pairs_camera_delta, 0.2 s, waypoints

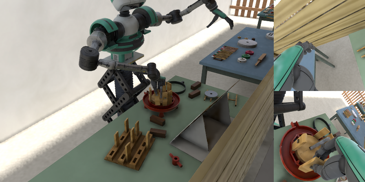R 121 0 1445, 12 85 51, 31 -52 79, 5, tips 15 36 124, 24 56 125, 6 57 125, -10 42 56, -22 42 51. L 574 -435 1655, 3 85 52, -95 -14 28, 96, tips 15 32 111, 21 -125 111, 4 -125 113, -12 -126 108, -30 -122 88. Base. Camera 1695, -3 -86 -52

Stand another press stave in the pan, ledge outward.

R: position x=+1 y=+0 z=+3 rotation rx=+0.1 ry=+0.1 rz=+0.1 grip=-5 thumb thumb_x=+3 thumb_y=+25 thumb_z=-10 index index_x=-3 index_y=-13 index_z=-5 middle middle_x=-1 middle_y=-10 middle_z=-5 ring ring_x=+0 ring_y=+0 ring_z=+0 little little_x=+0 little_y=+0 little_z=+0 | L: position x=+0 y=+0 z=+0 thumb thumb_x=+0 thumb_y=+0 thumb_z=+0 index index_x=+0 index_y=+0 index_z=+0 middle middle_x=+0 middle_y=+0 middle_z=-1 ring ring_x=+0 ring_y=-1 ring_z=+0 little little_x=+0 little_y=+0 little_z=+0 | base forward=+0 left=+0 turn_left=+0.0
